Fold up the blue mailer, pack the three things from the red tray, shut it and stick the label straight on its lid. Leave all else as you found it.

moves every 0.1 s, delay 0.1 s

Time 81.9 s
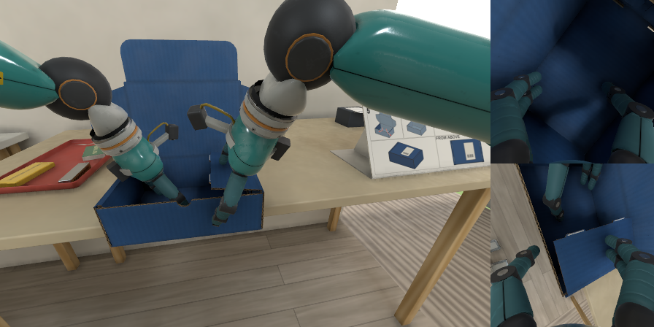C526 R489544320467587536508465593102t500441646i512557647m488561646e579507286 L461557333527591532569505428092t500555646i512446647m488445646e397478264 E489526

R495513502487499486500m500496501
R497513503488498486500m500494501 Lt500493501
R499514503488497486500 Lm500506502
R502516503488496487500m500493502
R503518503488495488500
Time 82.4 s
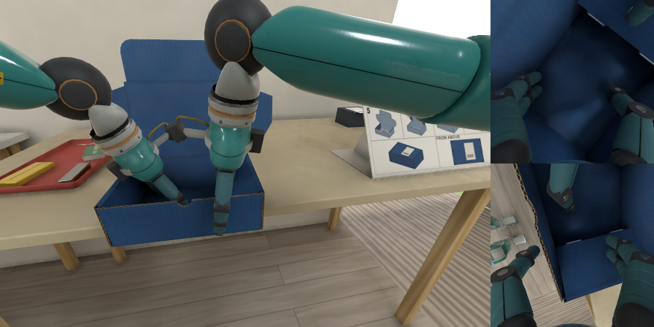C526 R488551320490598516496484599101t500441646i512558647m488560646e565502292 L461557333527591532569505428093t500555646i512446647m488445646e397478264 E489526

R505521504488493490500m500494501
R506522504489492493500 Lm500507502
R509515504493494495500e496496502
R511504504497497495500 L495519498
R513497505500500496500m500499500 L494520498t500492500
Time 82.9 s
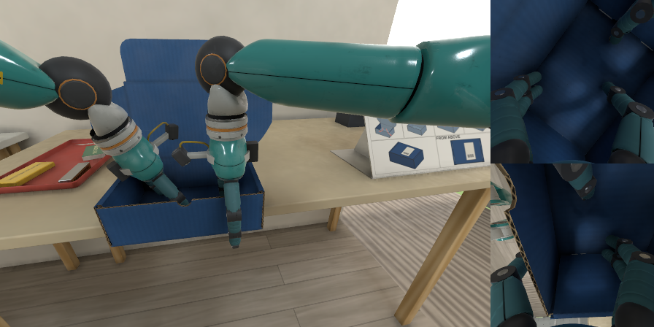C526 R492558320503600501484500599099t500440646i512558647m488554647e560500293 L461557333527591532569505428093t500556646i512446647m488446646e397477264 E489526

R513496504500501496500m500501500 L493520497m500507502
R517496506501502495500m500502500 L492520497
R518495506501502495500m500502500 L492520496t500492501
R514497506m500503500 L492520496
R507499505501503498500m500503499
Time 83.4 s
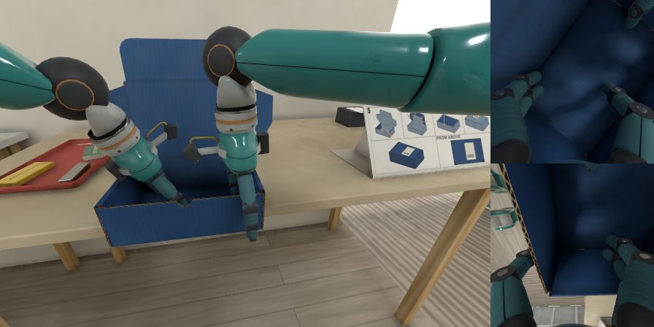C526 R498555320508600501482500598099t500441646i512558647m488555648e562498293 L460557333527590533568506427090t500555645i512446647m488448647e397478264 E489526

R504500504m500504499
Lm500504502
R504499505500503499500i500501500m500505499
R506493506497501498500 Lm500503501
R507485507492498496500m500506499 Lm500502501
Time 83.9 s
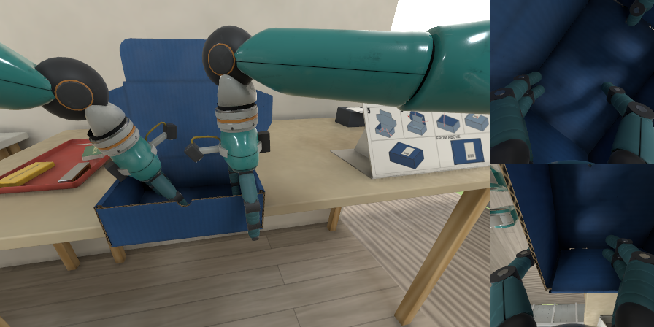C526 R498555320509600498481503598100t500441646i512558647m488557647e562497294 L460557333527590533568506427090t500554646i512446647m488448647e397478264 E489526

R507480509489497495500m500505498e490480507
R507479509488497496500m500505498e488474509
R506479509488497496500e486473508 Lm500501501
R505480509488497496500e484475506
R504486508493499497500m500501499e489483504
